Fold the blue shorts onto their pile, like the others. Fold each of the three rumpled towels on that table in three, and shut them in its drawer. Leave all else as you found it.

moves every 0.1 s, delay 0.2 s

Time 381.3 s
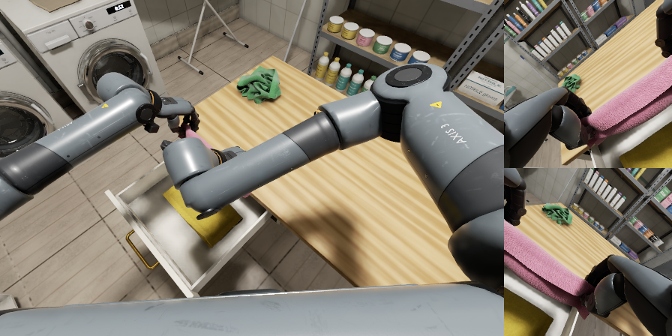C558 R489636326500600500572500570009t518539622i525563624m506565625r486558621e557563315 L454635365501600500428501431008t516461622i525437624m506436624r486442621e390583272 E497558

R502500501 L502501501m500509497
L502500501r500502500
Lt505476489
Li499518493
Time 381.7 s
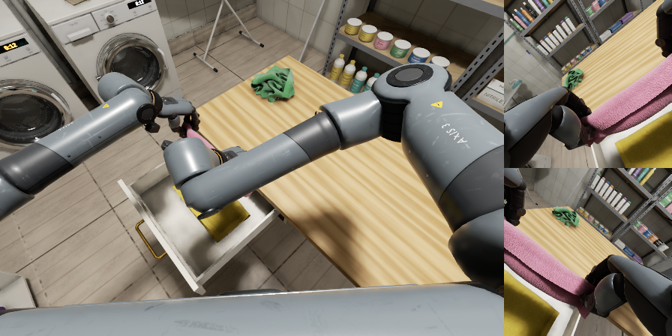C558 R489636326500600500572500570009t518539622i525563624m506565625r486558621e558563315 L454635365500600500428501431008t515462622i525438625m506436624r486442621e390583272 E497558

Lm500509497
hold
hold
R500500500 L500500500
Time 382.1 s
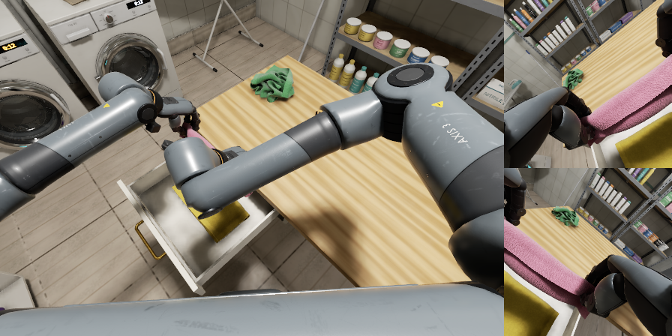C558 R490636326500600500572500570009t518539622i525563624m506565625r486558621e558563314 L454635365500600500428500431008t515462622i525438625m506437624r487443622e390583272 E497558

Lt505475489
hold
E503502
E515508
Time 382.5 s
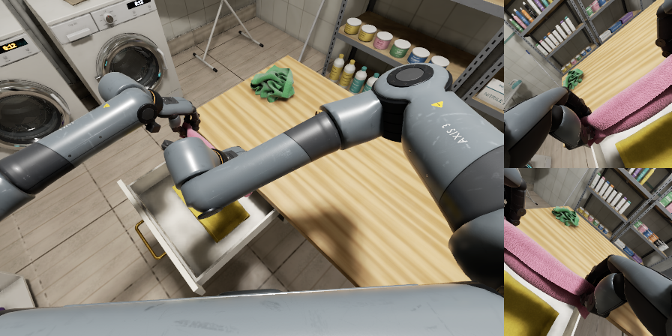C558 R489636326500600500572500570009t518539622i525563624m506565625r486558621e557563314 L454635365500600500428500431008t515462622i525438625m506437624r487443622e390583272 E497558

E530515
E535517
hold
hold
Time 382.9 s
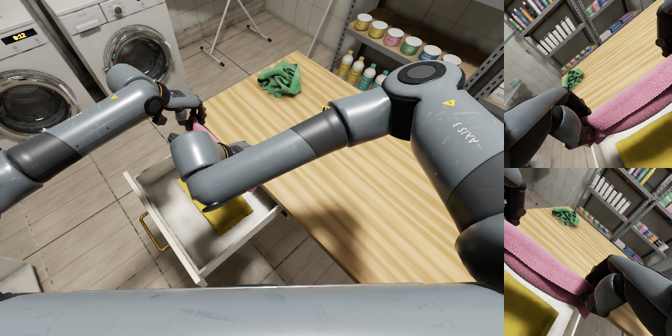C560 R494635327500600500575500566009t518539622i525563624m506565625r486558621e562562312 L461634368500600500424500435008t515462622i525438625m506437625r487443622e393582278 E500559

hold
hold
hold
hold
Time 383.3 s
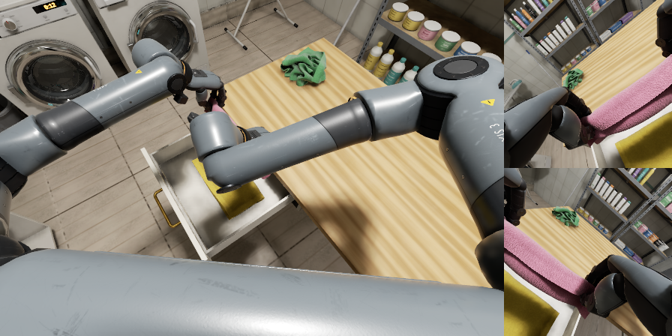C562 R503635328500600500581500559009t518539622i525563624m506565625r486558621e568562307 L473634371500600500419500441008t515462622i525438625m506437625r487443622e397582287 E505562

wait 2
R500503500501500499500 L501503500501500499500
R501508501502500497500 L501508501502500497500
R501514502503501496500 L500514501503501496500
R501518502504501495500 L501518502504501495500m500510496
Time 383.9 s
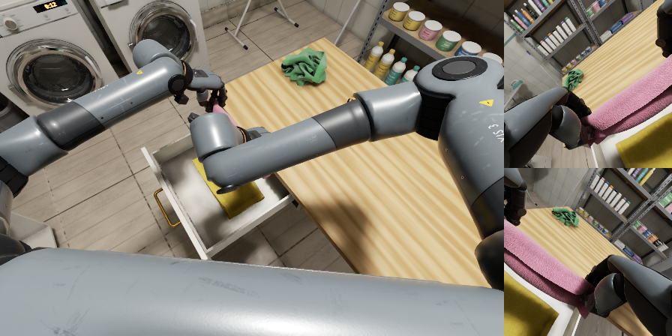C562 R503636328501600501581499559009t518539622i525563624m506565625r486558621e568562307 L473635372501600501419502441008t515462622i525438625m506437625r487443622e397582287 E505562

R502522502505501493500 L501522502505500493500
R502525502506501492500 L502524502506501492500
R502526502506501492500 L502526502506501492500r500502499
R502526503506501492500e478511497 L502526502506501493500
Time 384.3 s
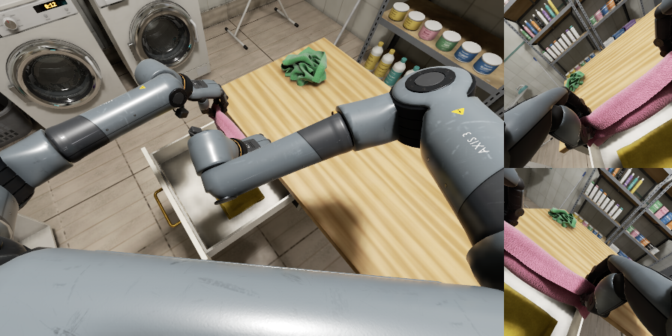C562 R504644329510599507581488557008t518539621i525564625m506565625r486558621e563566306 L474643373510599507419513443007t516461622i525438625m506437625r487443622e397586284 E505562

R503526503506501493500m500490496 L502526503505500493500
R503526503505500493500 L503526502505500493500
R504526502505500493500 L503526502505500493500
R504526502505500494500 L503527502505500493500
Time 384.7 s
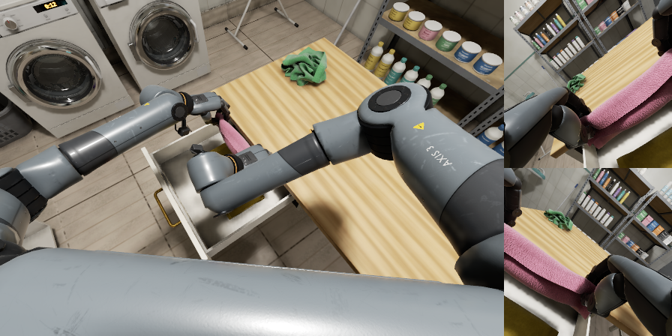C562 R505654331520597514580475555008t518540621i525564625m506565625r486558621e554572305 L476653374520597514420524445007t516461622i525438625m506436625r487443621e400592281 E505562

R503526501505500494500 L503527502505499494500
R503526501504500494500 L502526502504499494500
R502523501503500496500 L501523501503500496500
R501519501 L501520500
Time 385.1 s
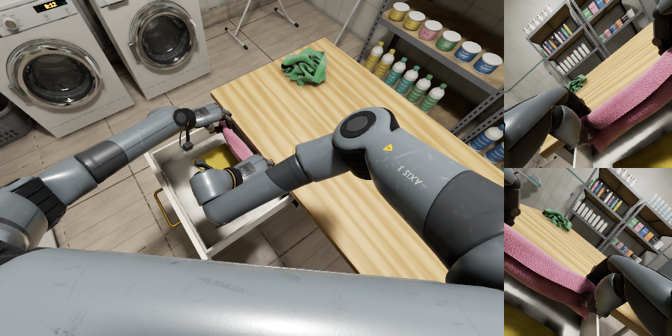C562 R507667332531593521577462552008t518540621i525564625m506566625r486558621e546580301 L478666376531593521424538447007t516461622i525438625m506436625r487443621e405597280 E505562

R501515501e497513491 L501515500
R501510500e500511493 L501510500
R501505499e501506496 L501505500
hold
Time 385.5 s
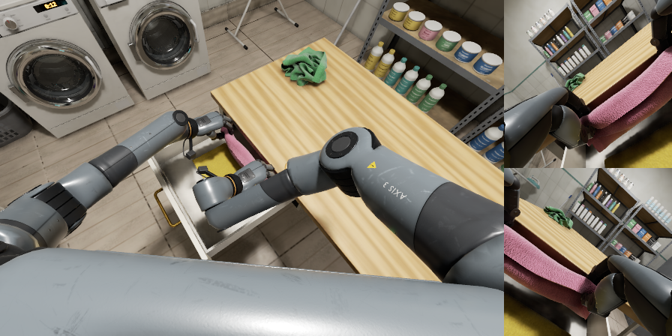C562 R508675333533592523576460551008t518541621i525564625m506566625r486558621e542586296 L478674376534591523425541448007t516461622i525438625m506436625r487443621e411602280 E505562

hold
hold
hold
R499501500 L498501499
R498504499499500501500e501506496 L497503499499500501500
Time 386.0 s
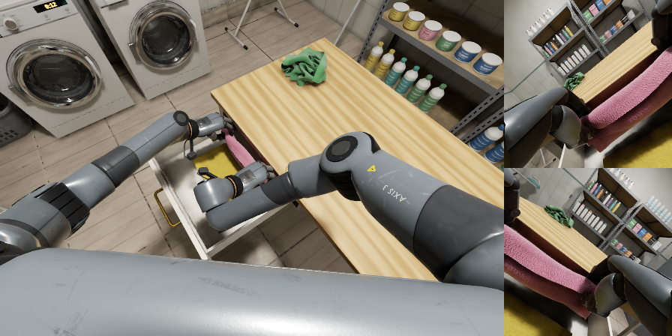C562 R508676332533592523576460551008t518541621i525564625m506566625r486558621e543588295 L479675376534591523425541448007t516461622i525438625m506436625r487443621e412603280 E505562

R496506497499500502500e503509494 L495505498498500503500
R495506496498500503500e503508495 L494505497498501504500
R493507495497500505500 L493506495497501505500
R492507494495500507500 L492507494495500506500
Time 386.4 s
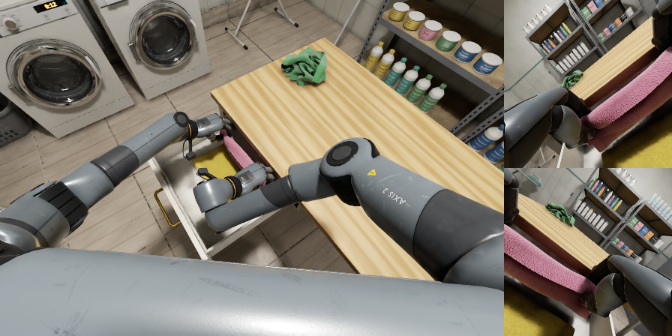C562 R507678332531593521577462552008t518541621i525564625m506566625r486558621e543590294 L477677375531593521423537448007t516461622i525438625m506436625r487443621e412602280 E505562

R491507494495499508500 L491507493494500508500
R491506494495499508500 L492505493494500508500
R492505494494500509500 L492505494494500509500
R493505494493500510500 L493506494494500510500
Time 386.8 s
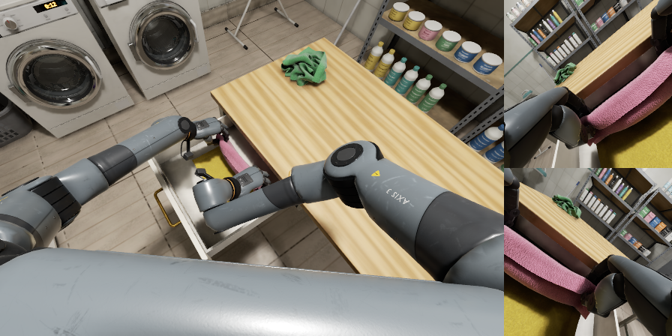C562 R503681329521597515580474554008t518540621i525564625m506565625r486558621e545591293 L473680373521597514420525446007t516461622i525438625m506437625r487444621e410600282 E505562

R493506495493500510500 L494505495493500510500
R494506496493500510500 L495505496493500510500
R495505496492500510500 L495505496493500510500e503494510
R495505496492499511500 L495505496493500510500
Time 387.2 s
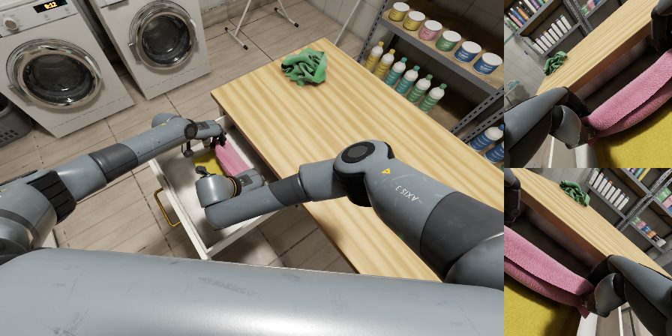C562 R499684326507600505582492556009t518539622i525563624m506565625r486558621e549591294 L469683370506600504418507444007t516462622i525439625m506438624r487444621e408597284 E505562

R495505497493499511500 L495505497493500511500
R495504497493500511500 L496505497492500511500
R496504497493500510500i499483494e512498502 L496504497492501510500
R496505497493500510500e512498501 L496505497493501510500i499517494
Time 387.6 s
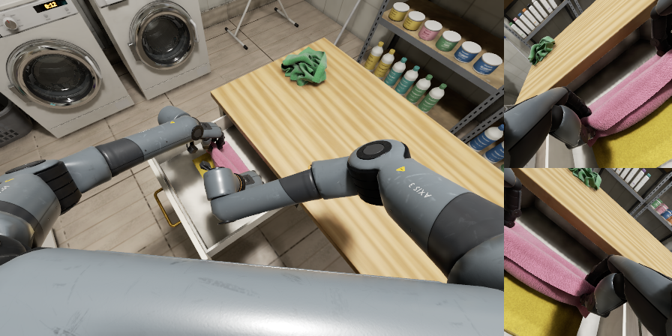C562 R496686324491599494582511556009t518538622i525563624m506564624r486558621e555591294 L466685368490599494418488444007t516462622i525440624m506438624r487444621e411596288 E505562

R496505498493500511500t503524489e513500499 L497505497493500511500
R496505497493500511500m500491497 L496505497493500511500t504474488
R497505497493500509500 L497506497493500509500t505473488r500501500
R497505497494500508500 L497505498495500508500i499517494
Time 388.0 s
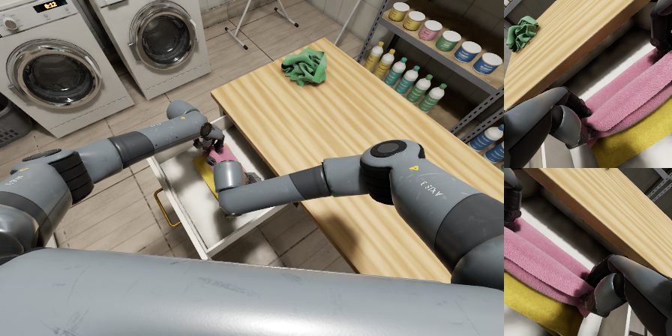C562 R494688323475596484579530554009t518537622i525562624m506563624r486558621e560591294 L464687366475595483421470446007t516463623i525441624m506439624r487445621e416595293 E505562

R498504499496500506500t503526488r500499500 L497504498496500506500
R498503498497500505500 L498503498497500504500m500509497
L499502499498500503500t505472487i499516493
Lt505471487
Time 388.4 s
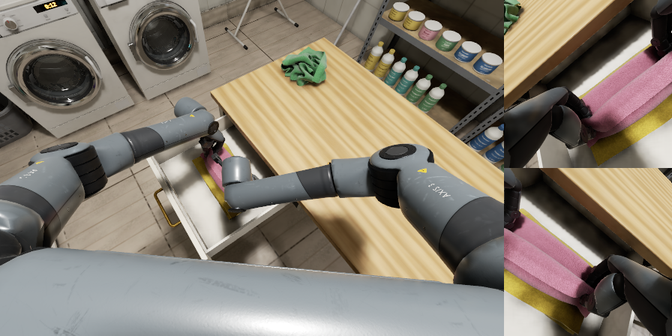C562 R492690322465591476575542551009t517537623i525561624m506563624r487557621e564592293 L462689365465591476425458449007t516464623i525442625m506439624r487446621e421594296 E505562

Li499516493r500501500
hold
hold
R500501500501499499500 L500500499501500499500
R499501500502499497500 L500501499502500497500
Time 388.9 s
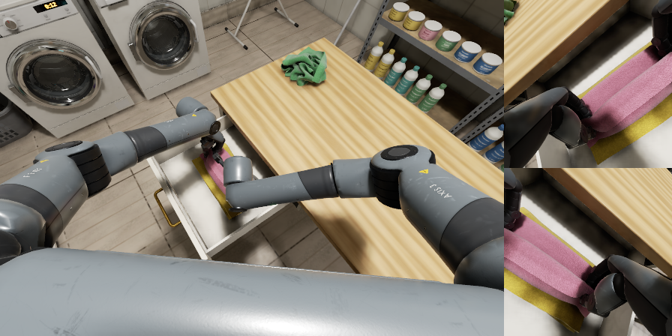C562 R492691321464590476575543550009t517537623i525561624m506563624r487557621e564592292 L462689365464590475426456450006t516464623i525442624m506440624r487446621e423594297 E505562

R498501499503500496500 L499502499503500495500
R498502498504500494500 L498502498504500494500
R499503499505500493500 L498502498506500492500
R498502499506500492500i499484494 L499502499507500491500
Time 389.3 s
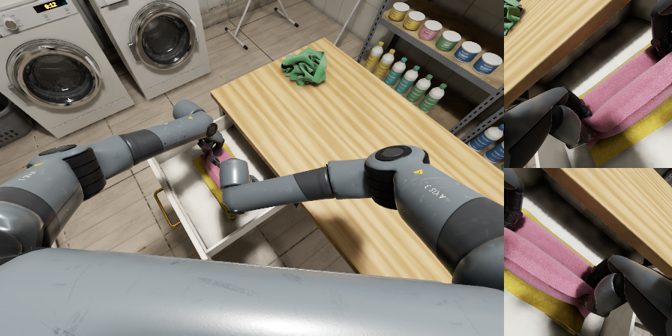C562 R491691321469593479576538552009t517537623i525561624m506563624r487557621e562593292 L462690365468592478424462448006t516463623i525442624m506440624r487446621e421595295 E505562

R499502499506500491500m500491497 L498502499506500491500
R498502499506500491500 L499502499506500491500
R499502499506500491500 L498502498506500491500
R498502499506500491500 L498501499507500491500
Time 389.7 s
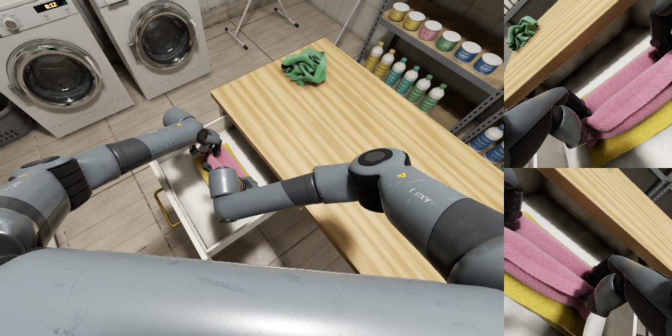C562 R491692322481597487580523555008t517538622i525562624m506563624r487557621e556594292 L461691365481597487420477445006t516463623i525441625m506439624r487446621e415596290 E505562

R499502499506499492500t503525489 L498501499506500492500
R499502498505500493500 L499501499505500493500
R500501499504500494500e489506493 L500501500504500494500
R500501500503500496500 L500501500502500496500
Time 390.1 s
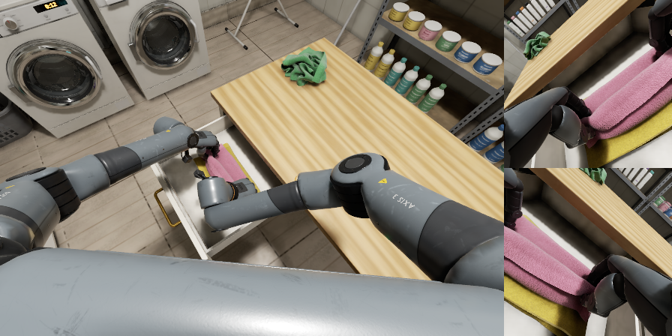C562 R491693322493600496582508557008t518539622i525563625m506564625r487557621e548596290 L462692365493600496417492444006t516462623i525440625m506439625r487446621e410597285 E505562

L500500500501500498500
hold
hold
Lm500510496
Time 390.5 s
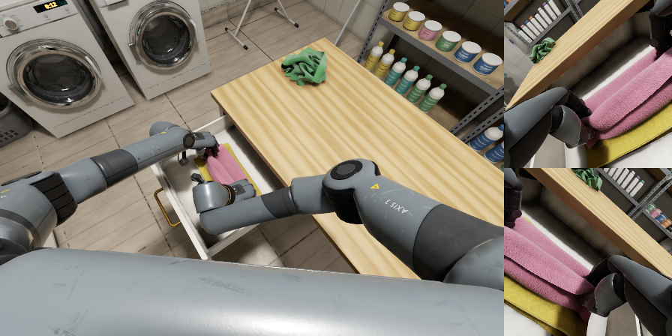C562 R491693321498600499582502557008t518539622i525563625m506564625r487557621e545597288 L461692365499600499417498444006t516462623i525440625m506439625r487446621e409598284 E505562

hold
hold
L501501500
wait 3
R500502500e499504496 L500501500
R500504500500500499500e499507493 L500503500
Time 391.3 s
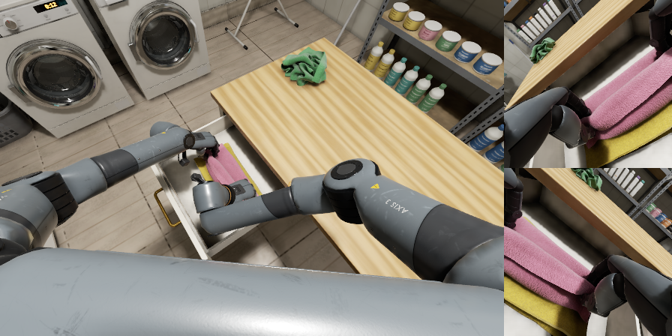C562 R491693321498600499582502557008t518539622i525563625m506564625r487557621e545597288 L462692365498600499417498444006t516462623i525440625m506438625r487446621e409598284 E505562

R500505500e498508492 L500504501
R501506500e498507492 L500505501
R500499500e500498502 L501499500 B500500500
hold
